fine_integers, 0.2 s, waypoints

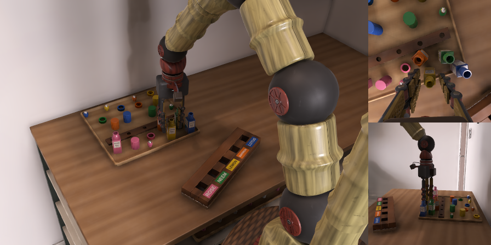R 575 -224 70, 0 0 -100, -58 -82 0, 42. Base. Camera -36 504 878, 47 -61 -65, -77 -63 4
57544,-22425,6972,-29923,9540,9,4208,0,0,0

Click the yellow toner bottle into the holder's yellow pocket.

57492,-22433,5614,-29922,9541,-66,4209,4,-44,7
